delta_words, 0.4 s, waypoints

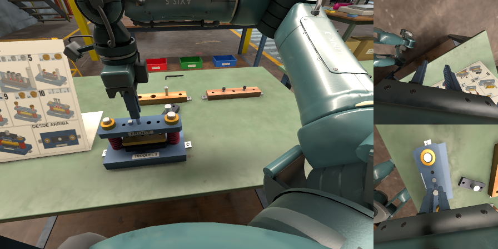R -122 232 296, 1 100 1, -13 0 99, 12. L -496 142 31, 0 100 -1, -79 0 61, 40. Base. Head -32 43. Camera 380, 0 68 73, 100 0 0

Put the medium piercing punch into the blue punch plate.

R down 21 away 1 close 12 L right 0 B500500500
